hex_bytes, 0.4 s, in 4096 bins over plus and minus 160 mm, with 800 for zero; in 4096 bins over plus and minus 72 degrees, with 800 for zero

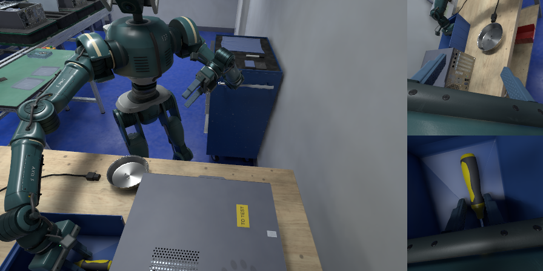R -304 654 191, 38 92 -9, -2 -9 -100, 33. L -44 419 641, -63 50 -59, 0 77 64, 100. Camera 1576, 2 68 74, 100 -4 0

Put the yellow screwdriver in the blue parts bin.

8718186F2800800800A3280080080080080080016E
